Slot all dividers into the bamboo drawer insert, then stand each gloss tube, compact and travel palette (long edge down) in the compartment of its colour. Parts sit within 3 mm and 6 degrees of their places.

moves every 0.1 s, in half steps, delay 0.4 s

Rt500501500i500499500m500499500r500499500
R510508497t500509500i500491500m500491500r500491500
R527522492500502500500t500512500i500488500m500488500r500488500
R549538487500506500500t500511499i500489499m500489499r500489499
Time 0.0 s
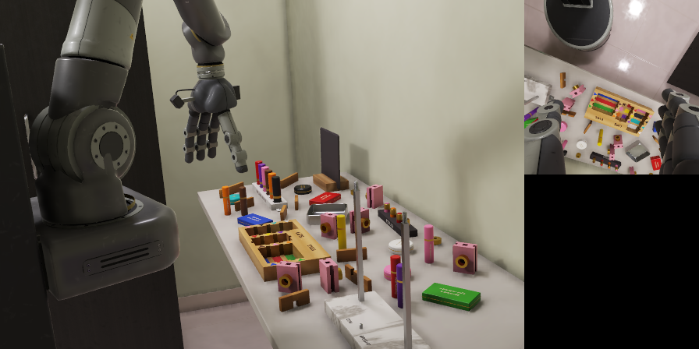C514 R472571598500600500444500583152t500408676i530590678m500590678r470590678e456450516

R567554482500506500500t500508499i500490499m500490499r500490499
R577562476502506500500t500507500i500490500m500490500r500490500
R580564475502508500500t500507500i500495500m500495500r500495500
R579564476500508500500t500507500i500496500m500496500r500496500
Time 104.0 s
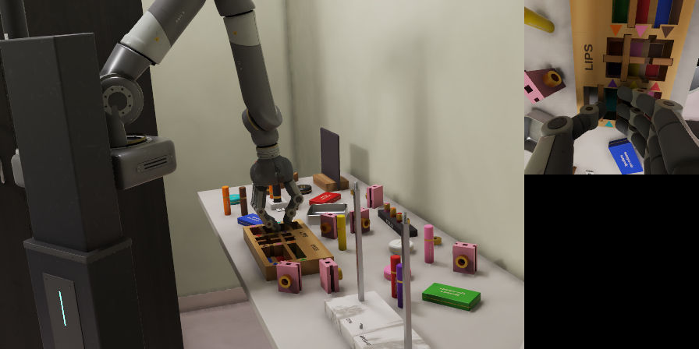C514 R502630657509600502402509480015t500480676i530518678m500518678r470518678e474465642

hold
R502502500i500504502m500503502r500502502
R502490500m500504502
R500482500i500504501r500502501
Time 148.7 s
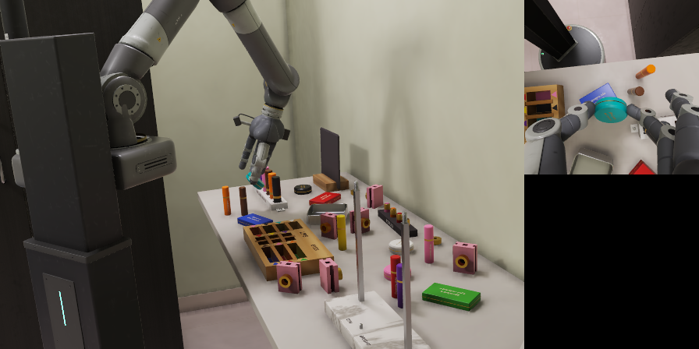C514 R486609703465593498494500600050t500462676i530595676m500534678r470594676e467468661

R539520422494494538500
R539520422494494536500
R536522424492494536500
R532526428492494534500
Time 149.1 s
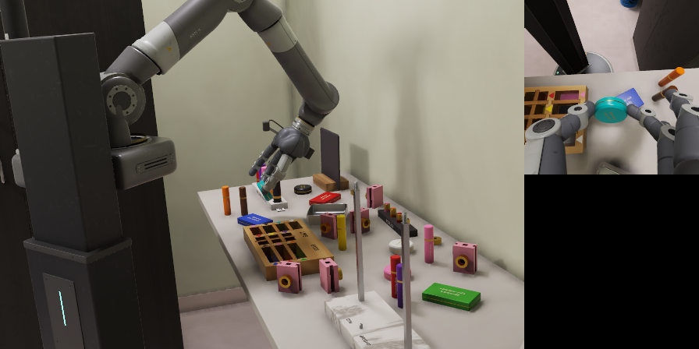C514 R494612685440579493489500599050t500462676i530595676m500535678r470594676e484483656

R521538453495496524500
R509542478497498512500
R500526494
hold
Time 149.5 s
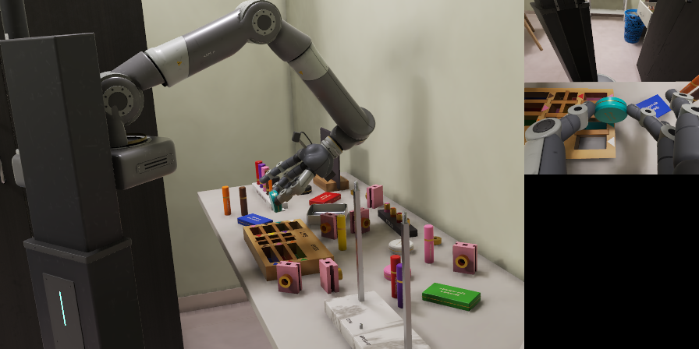C514 R504616665418556486484500599050t500462676i530595676m500535678r470594676e499504649

R500500500
hold
hold
R500508500
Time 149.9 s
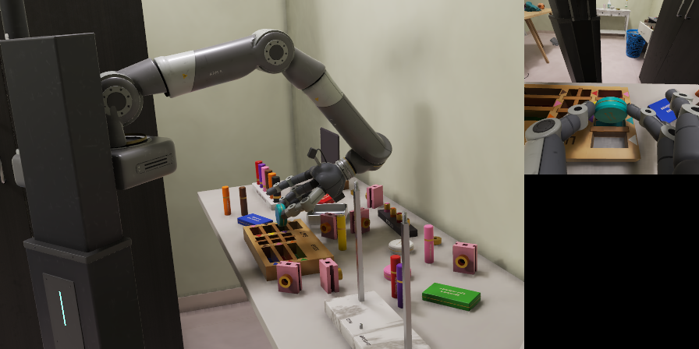C514 R506623658412546484482500598050t500462676i530595676m500535678r470594676e504519647

R500516500500498500500
R500524500
R500530500
R500528500
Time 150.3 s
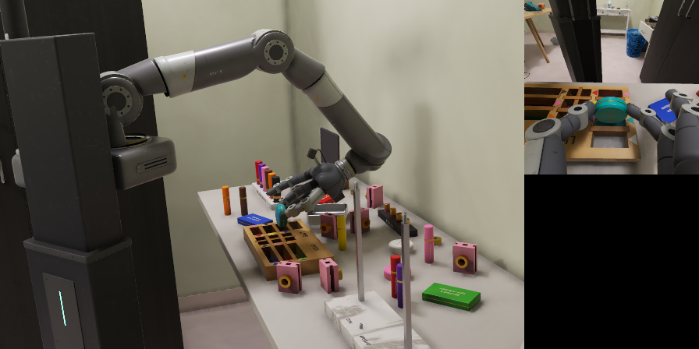C514 R507623658413546484482501598050t500462676i530595676m500535678r470594676e504519647

R500520500
R498512500
hold
hold
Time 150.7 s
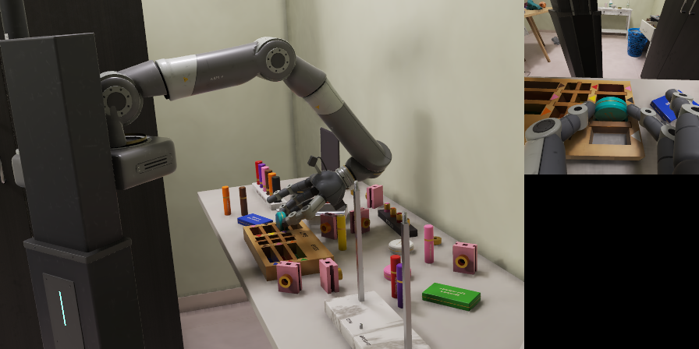C514 R507628658413546483481501598050t500462676i530595676m500535678r470594676e504524648

Rt500509498m500487497
Rt500503499m500495499
Rt500499500m500501500
Rt500498500m500502500
Rt500497500m500503500
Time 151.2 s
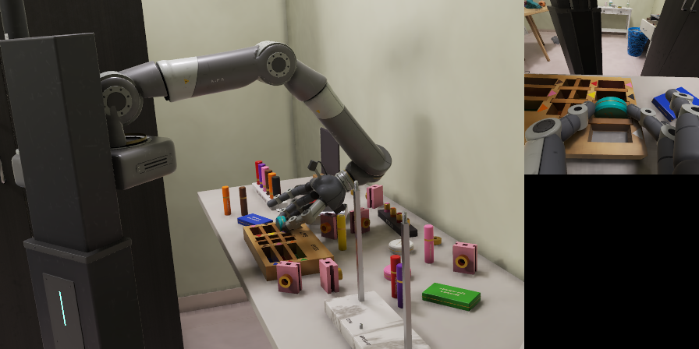C514 R507631658413546483481501598050t500462676i530595676m500535678r470594676e505526648

Rt500496500m500504500
Rt500494500i500515492m500507500r500514493
Rt500496500i500517491m500505500r500517491
Ri500520488r500521488
Ri500516489r500518487
Ri500513490r500513490
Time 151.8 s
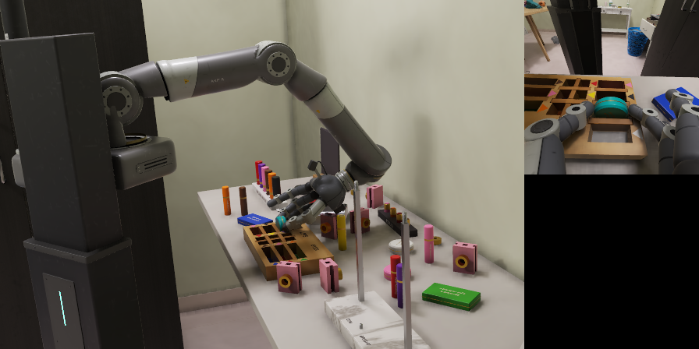C514 R506631658413546483481501598056t500459676i530595676m500538678r470594676e505526648

Ri500509493r500509493
Rr500505496
Ri500503498
hold
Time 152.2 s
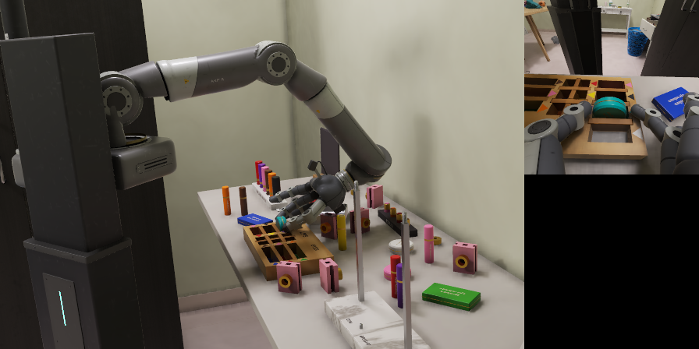C514 R507631658413546483481501598064t500455676i530617663m500543678r470617663e505526648

Rt500504500m500496500
Rt500502500m500499500
Rt500504500i500500499m500494500r500502498
Ri500501499m500497500r500504497
